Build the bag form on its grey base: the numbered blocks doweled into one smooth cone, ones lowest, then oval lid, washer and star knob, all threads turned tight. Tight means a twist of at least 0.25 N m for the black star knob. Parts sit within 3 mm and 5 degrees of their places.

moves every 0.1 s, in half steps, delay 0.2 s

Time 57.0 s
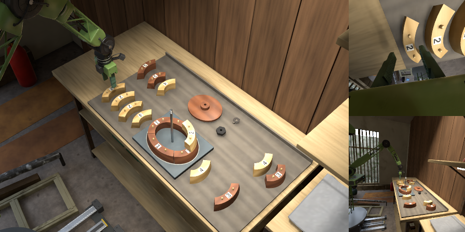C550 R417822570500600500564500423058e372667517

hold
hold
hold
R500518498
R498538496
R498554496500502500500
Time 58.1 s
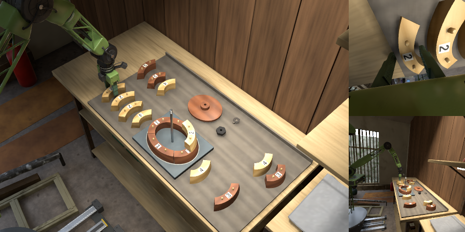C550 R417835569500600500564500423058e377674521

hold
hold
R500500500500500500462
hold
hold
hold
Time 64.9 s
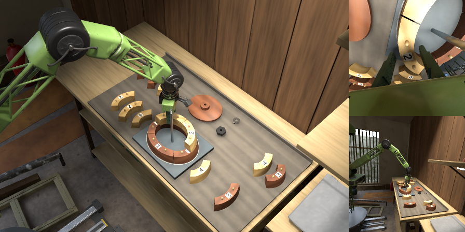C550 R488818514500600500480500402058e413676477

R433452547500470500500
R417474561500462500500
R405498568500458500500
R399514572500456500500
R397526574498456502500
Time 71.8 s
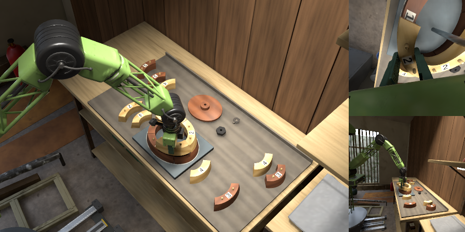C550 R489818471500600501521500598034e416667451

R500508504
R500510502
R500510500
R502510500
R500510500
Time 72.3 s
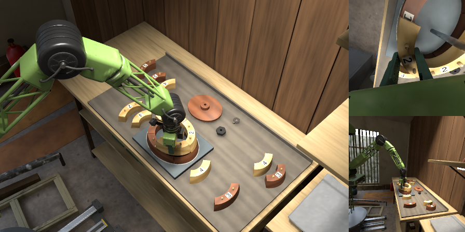C550 R489820473500600501521500598034e417669452

R500510500
R500512500
R500512500
R500500500500500500500
hold
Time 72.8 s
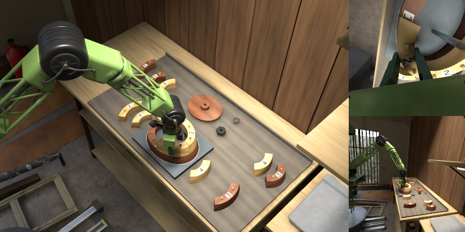C550 R489822473500600500521500598033e418670452

hold
hold
hold
hold
R500500500500500500524
hold
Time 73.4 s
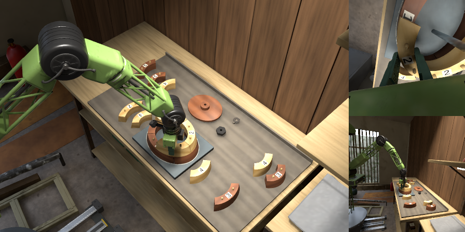C550 R489822473500600500521500598034e418670452

hold
hold
hold
hold
R500498500
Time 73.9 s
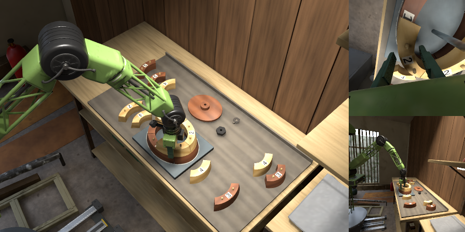C550 R489822473500600500521500598058e418670452

R500496500
R500490500
R494472500500504500500
R484454498500510500500
R462444501500526500500
R440448507500544500500
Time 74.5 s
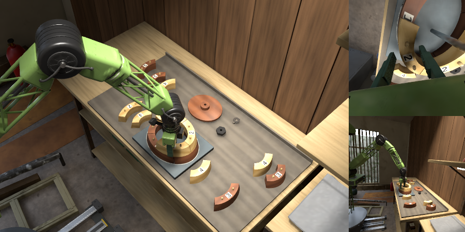C550 R488818473500600500523500597058e417668452

R424466523500558500500
R417486537500566500500
R421502553500568502500
R429508563500568502500
R437514573500568502500
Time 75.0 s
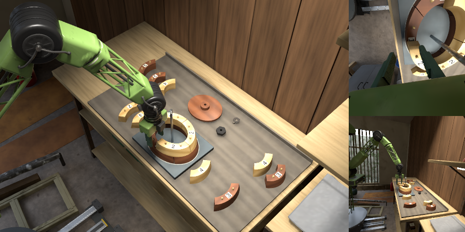C550 R470809478501600500566500575058e404655454

R447516581500568500500
R453516583500566500500
R459516585500566500500
R462518587500566502500
R464516591500566500500
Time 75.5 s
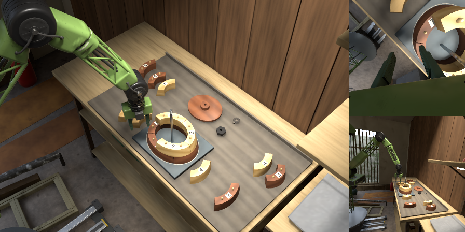C550 R455813498500600500597500522058e397654468

R468518591502566500500
R468516593502566500500
R470518592500566500500
R470522591500564500500
R475528584502560500500
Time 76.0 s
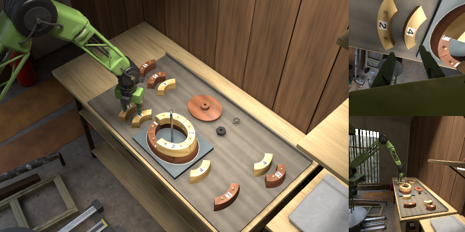C550 R445817523500600500592500461058e392658484

R481530562502546500500
R489526538500528500500
R494520516500512500500
R498512504
hold
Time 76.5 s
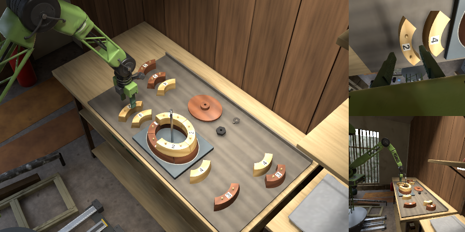C550 R440824540500600499569499427058e390665498

hold
hold
R500516500
R500532500
R502544500500502502500
R500544500
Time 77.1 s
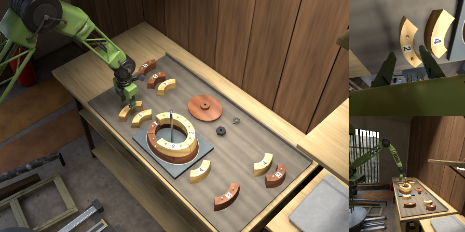C550 R440827540500600500569500427058e390667499

R500538500502500500500
R500526500
R500512500
hold
hold
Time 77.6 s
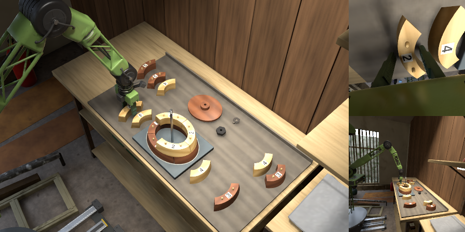C550 R440837540500600501568501427058e395673502

hold
R502500500500500500462
hold
hold
hold
hold
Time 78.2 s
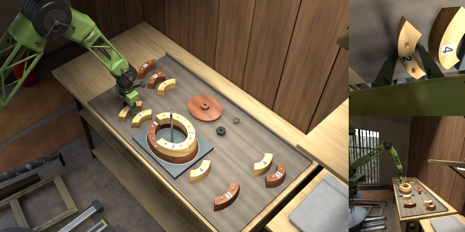C550 R440837540500600501568501427051e395674503

hold
hold
R500496500
R500490500
R500476496
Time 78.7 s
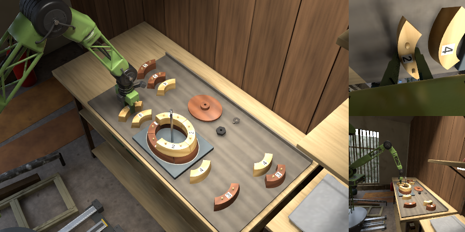C550 R440837540500600501568501427034e395674503

R504462492500496500500
R510446476500488500500
R519440458500478500500
R525442432500466500500
R532454411498454500500
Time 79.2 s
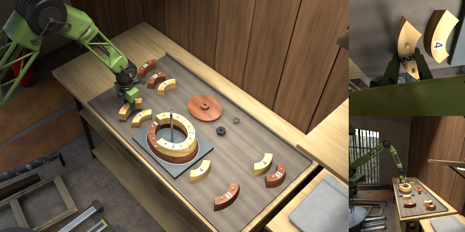C550 R441829538500600501571501430034e393668498

R536464395498448500500
R540472391500446500500
R552476397500444500500
R560482407500444500500
R563492429498450500500
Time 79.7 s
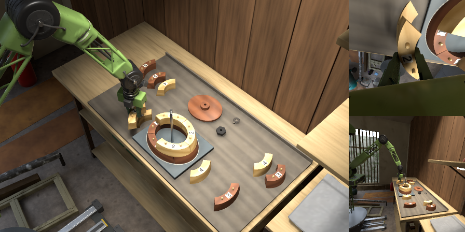C550 R450817514500600501594500465034e395658480

R561500451498460498500
R546512473500474500500
R528516486500486500500
R512514494
R502508500500498498500
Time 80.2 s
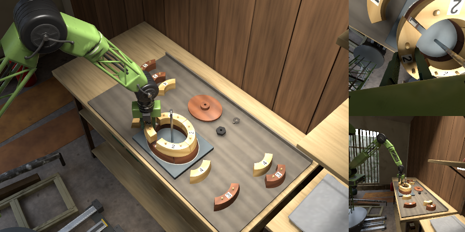C550 R466816497499600500600501505034e403660468

hold
hold
hold
hold
R502500500
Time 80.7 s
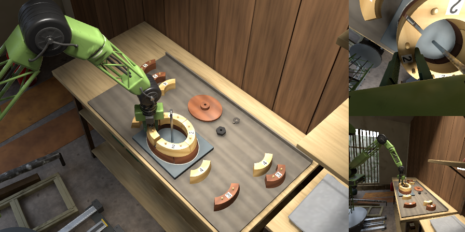C550 R467818496500600500600500508034e405662468

R506502500
R508504502
R506508502
R502510500
R502510500
R500510500
